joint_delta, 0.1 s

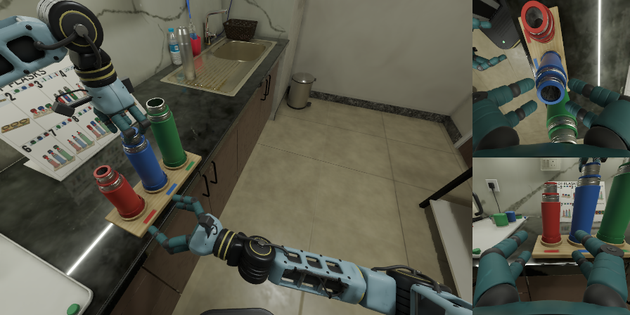R joints 20 28 -74 120 -33 -15 150, 340 153 937, 43 90 0, 90 -43 0, 69, tips 19 -42 131, 19 43 132, -19 42 131, -19 -43 132. L joints 112 50 -96 94 -75 100 95, 489 242 1068, 0 0 -100, 63 78 0, 41, tips 19 28 113, 19 -29 113, -19 -28 112, -19 28 113. Torso joints 668. Base. Camera 132 -1 1368, 68 -2 -74, -3 -100 0

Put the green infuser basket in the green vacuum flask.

R500500500500500500500499t500500500i500500500m500501500r500500500 L518508510495510527492499t500500500i500500499m500499500r500500500 B500500500
